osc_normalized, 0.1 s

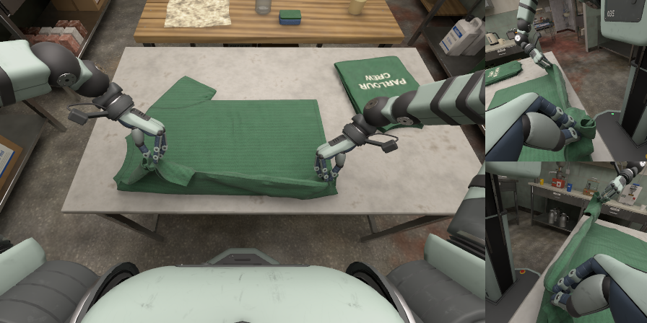R 357 -225 97, -58 0 -82, 7 100 -5, 0, tips 12 28 105, 18 40 105, 4 42 106, -11 39 102. L 369 209 184, -57 1 -82, -11 99 9, 0, tips 13 -31 105, 18 -43 106, 3 -41 106, -10 -39 103. Base. Head 0 62. Camera 118 0 641, 47 0 -88, 0 -100 0

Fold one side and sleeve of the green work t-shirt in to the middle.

[-0.043, 0.002, -0.001, 0.000, 0.000, 0.000, 1.00, 0.000, 0.000, 0.000, 0.000, 0.000, 0.000, 0.000, 0.000, 0.000, 0.000, 0.000, 0.000, -0.044, 0.001, -0.002, 0.000, 0.000, 0.000, 1.00, 0.000, 0.000, 0.000, 0.000, 0.000, 0.000, 0.000, 0.000, 0.000, 0.000, 0.000, 0.000, 0.046, -0.005, -0.001, 0.000, 0.000]
